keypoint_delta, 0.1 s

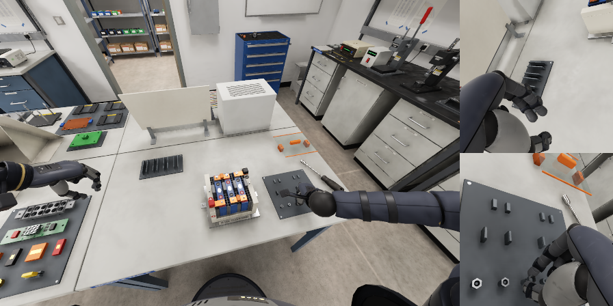R 281 635 310, 1 100 0, 29 0 96, 0, tips 15 35 124, 16 55 126, 7 44 71, -10 41 63, -21 39 57. L -418 433 241, 0 100 -1, -53 -1 -85, 19, tips 15 -30 124, 24 -64 125, 7 -64 125, -10 -40 66, -22 -39 60. Base. Camera 676, 0 74 67, 100 0 0

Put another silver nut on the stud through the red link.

R468469496500500500500500500t501512497i502488496m500500497r500500497l501501498 L500500500497500496502500503t500500500i500500499m500501500r500500500l500500500 B500500500
